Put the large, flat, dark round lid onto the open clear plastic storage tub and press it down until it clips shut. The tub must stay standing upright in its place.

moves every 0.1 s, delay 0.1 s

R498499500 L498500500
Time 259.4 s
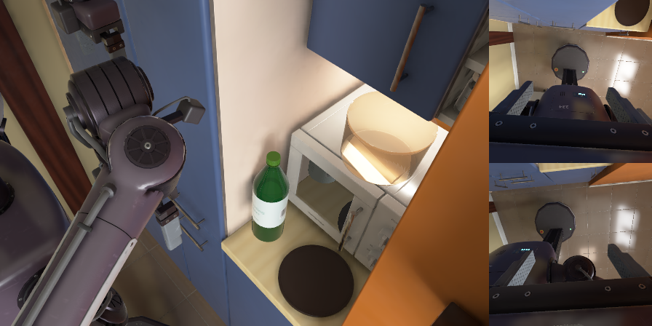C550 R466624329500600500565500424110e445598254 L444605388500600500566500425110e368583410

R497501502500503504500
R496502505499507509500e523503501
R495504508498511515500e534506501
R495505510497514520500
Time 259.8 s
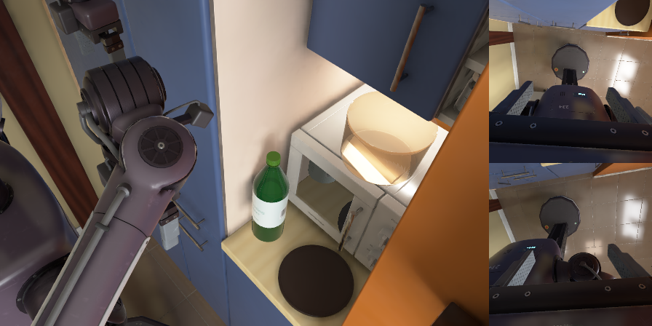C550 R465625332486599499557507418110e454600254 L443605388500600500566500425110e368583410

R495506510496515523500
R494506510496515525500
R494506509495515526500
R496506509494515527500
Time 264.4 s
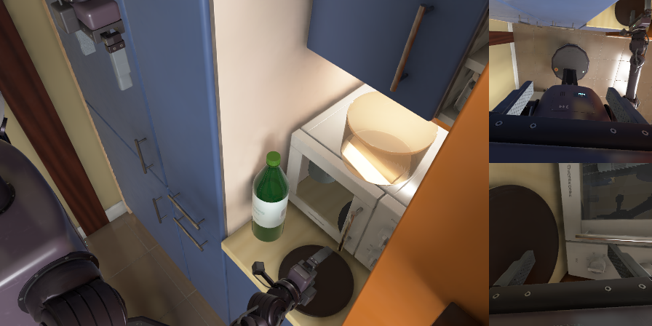C550 R548740366566538565527407526110e453716261 L444605388500600500566500425110e368583411

R499500501
R499503502
R498504502
R498504501
R498504500
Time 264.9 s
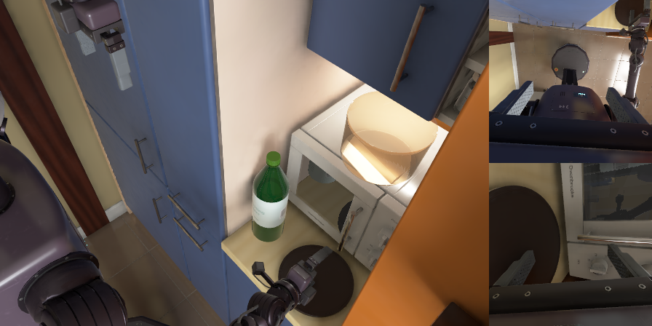C550 R548742366566538565527407526110e453717262 L444605388500600500566500425110e368583411

R498505500
R499505500
R499506500
R499499500
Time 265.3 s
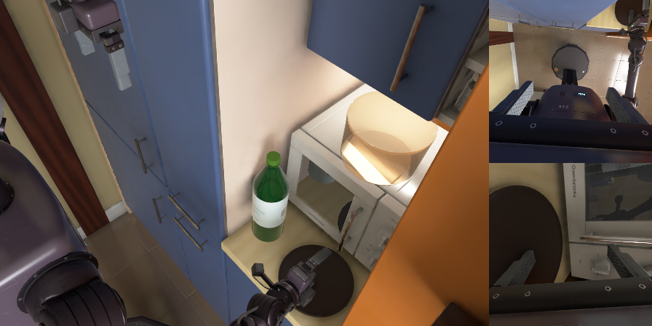C550 R548743366566537565526407526109e453717262 L443605388500600500566500425110e368583410

hold
hold
hold
hold
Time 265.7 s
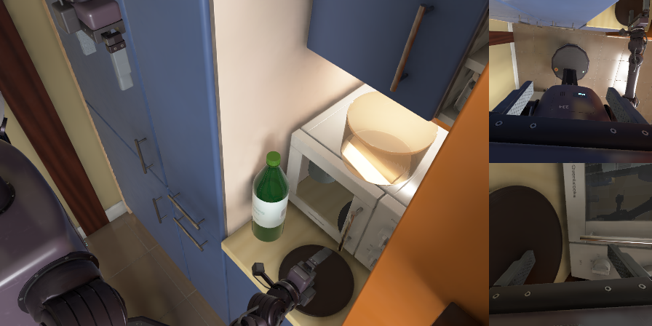C550 R548743367566538565527407526110e453717262 L444605388500600500566500425110e368583411

hold
R496500497
R491501493
R482501486
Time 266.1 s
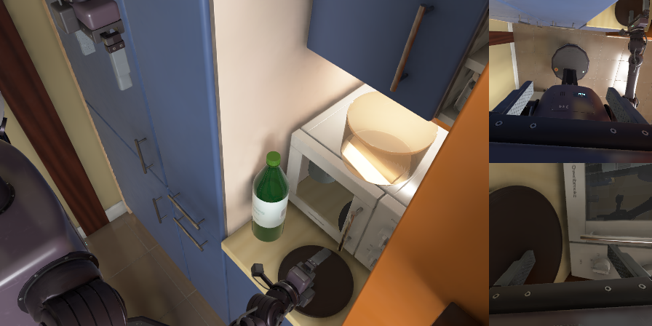C550 R547743365566537565527407526109e451716261 L444605388500600500566500425110e368583410

R474502479
R470501475
R471500476
R482495485
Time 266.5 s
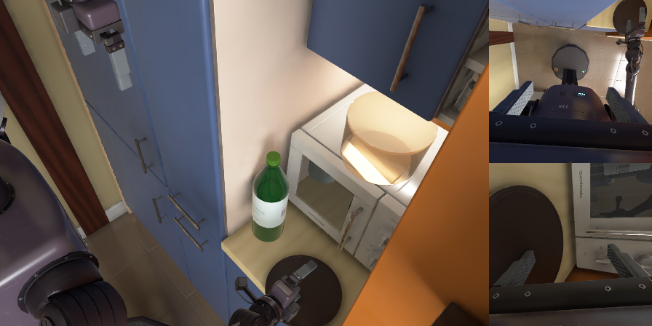C550 R535743355566537565527407526110e441710251 L443605388500600500566500425110e368583411

R493490495
R498491500
hold
hold
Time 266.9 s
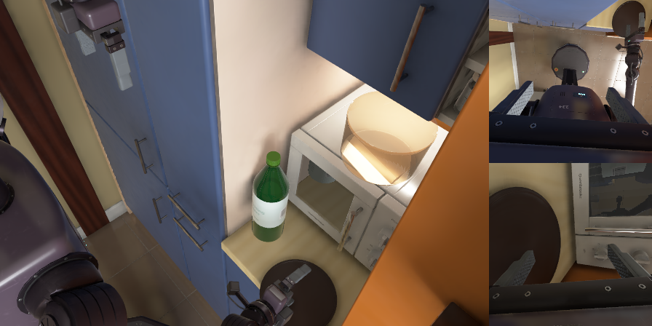C550 R534741354566538565527407526110e440708249 L444605388500600500566500425110e368583411

hold
hold
hold
R482503487505503495460
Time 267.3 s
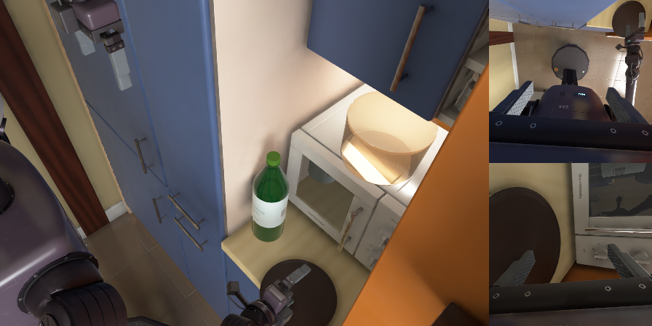C550 R534740354566538565527407526110e439708249 L444605388500600500566500425110e368583411

R466507473509505490460
R459507466510506488460
R460507467510506488500
R468515474511505488500
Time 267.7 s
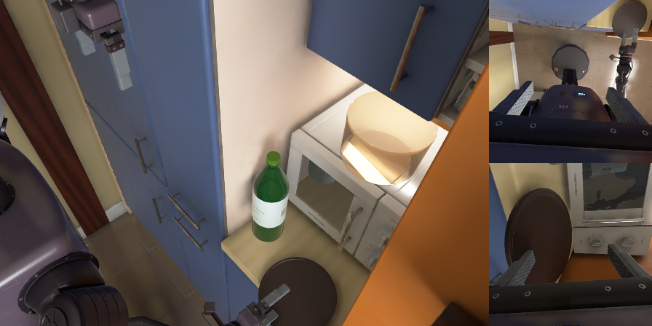C550 R518744341576517563513401511103e417700247 L443605388500600500566500425110e368583411

R478521482511504487460
R488526491511502486460
R496527498511500486464
R506521506509500488500
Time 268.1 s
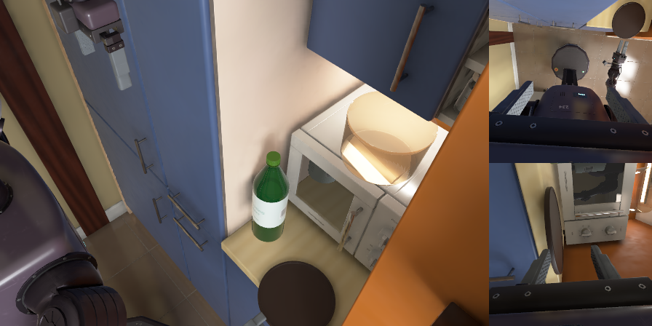C550 R512755336579490561492400494046e413707256 L444605388500600500566500425110e368583411

R514513512506500492500
R515505514503500496500
R513499512
R507498506
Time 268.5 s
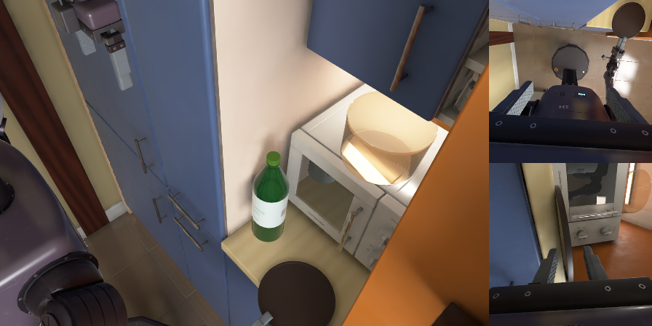C550 R519758341578480560484402488038e419716264 L444605388500600500566500425110e368583411

hold
hold
hold
hold
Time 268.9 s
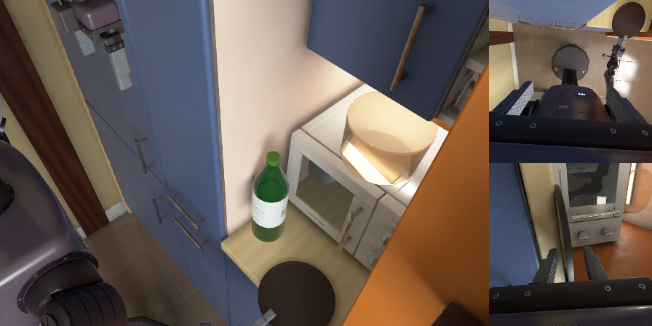C550 R519758342578481560485402488038e419716264 L444605388500600500566500425110e368583411

R500499500500500500462
hold
hold
R498500500
hold
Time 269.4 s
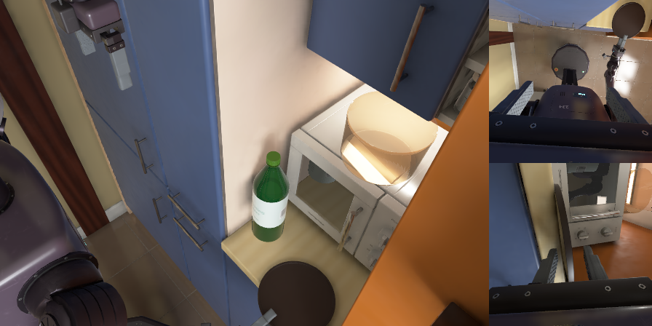C550 R519758342578481560485402488035e419716264 L444605388500600500566500425110e368583411

hold
hold
hold
R499491500502500498500
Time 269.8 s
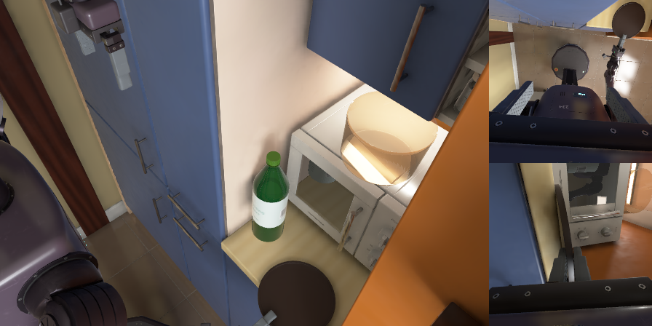C550 R519758342578481560485402488009e419716264 L444605388500600500566500425110e368583411

R499476500504500495500
R499463500505501493500
R499453502504502494500
R499448504502503497500e488490492
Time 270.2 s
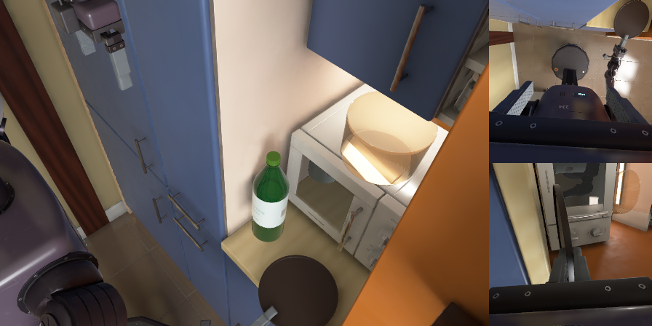C550 R519746342577472558478404483009e417714262 L444605388500600500566500425110e368583411

R501447504501504500500e487489493
R502447504501505500500e489491495
R503446504501506497500
R505445503503505495500
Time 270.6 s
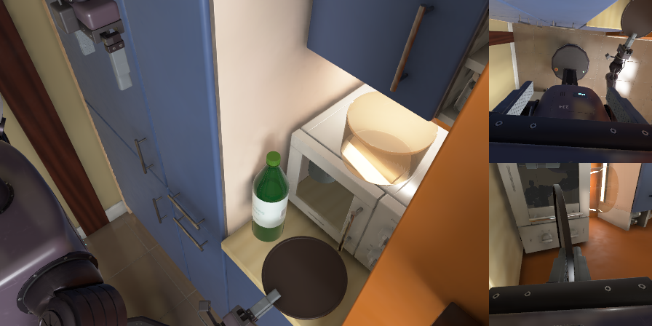C550 R520723344580470552475405484009e412710260 L444605388500600500566500425110e368583411

R507445503504504494500
R508445504505504492500
R508445505505504491500
R510446508505503492500
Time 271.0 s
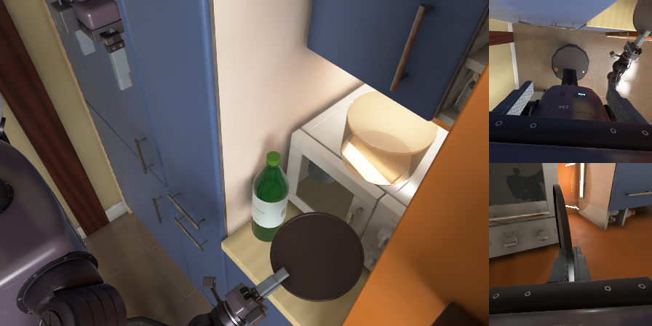C550 R524698345580459544464409480009e415713262 L444605388500600500566500425110e368583411

R511448511504501493500
R513450515503500495500
R514452519501499497500
R516455523500497499500
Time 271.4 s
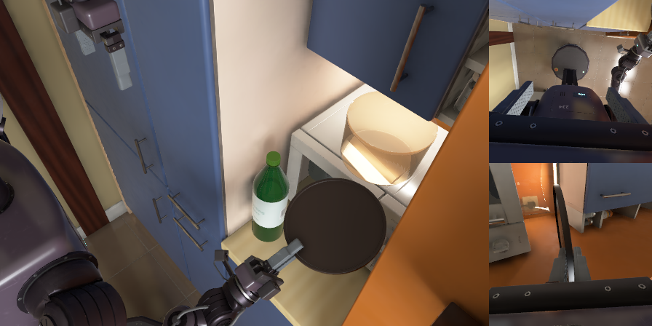C550 R530675351576450541456414476009e427721269 L444605388500600500566500425110e368583410

R517458527499496502500
R519463531497496505500
R520466534496496507500
R521470537494495508500
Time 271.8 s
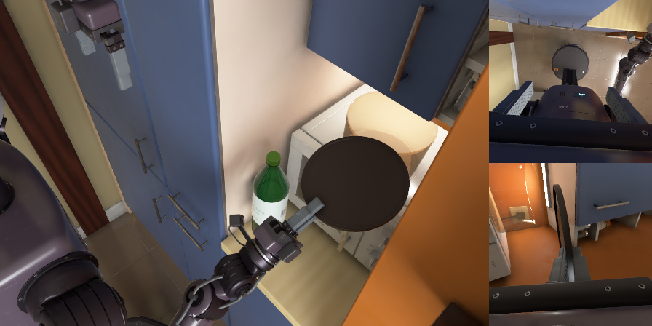C550 R540658364576454546461411476009e447727283 L444605388500600500566500425110e368583410

R523474539493494510500
R525479540492495511500e552491543
R526482542491495512500e550485545
R527486542491495512500e545480542
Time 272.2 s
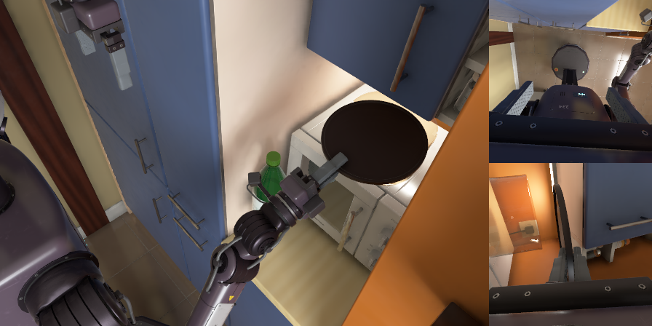C550 R551647382578471556476404483009e471723301 L444605388500600500566500425110e367583410

R529491540491496511500e539476540
R528495535493497509500e530477535
R524499527495498507500e520481527
R516501517497499504500
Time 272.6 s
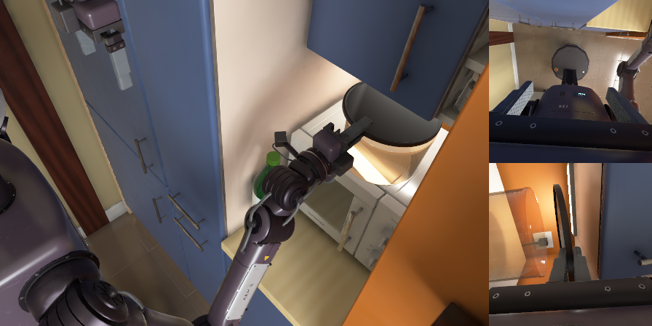C550 R564643398578489562492401493009e484714316 L444605388500600500566500425110e367583410

R506501507
hold
hold
hold
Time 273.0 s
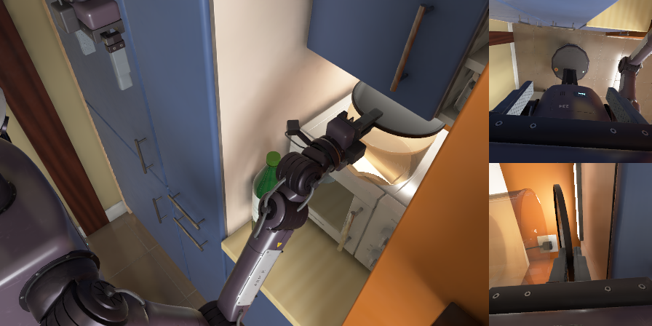C550 R568643401578492563494400495009e486713317 L444605388500600500566500425110e367583410

R501504502498500502500
R504508503496500504500
R503510502497500503500
R500511500
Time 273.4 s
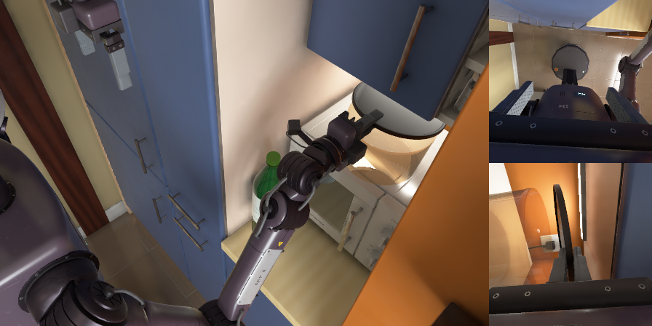C550 R569646402578497563498400499009e486712318 L444605388500600500566500425110e367583410

R497508499
R495504498
R494502496
R494501496
